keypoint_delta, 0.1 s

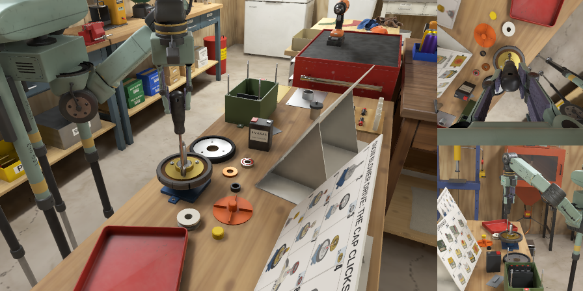R -98 288 656, -2 100 2, -99 -1 -13, 31. Base. Camera 570, -1 53 85, 100 2 0

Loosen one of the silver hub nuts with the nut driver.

R504503503480500515515500478 B500500500
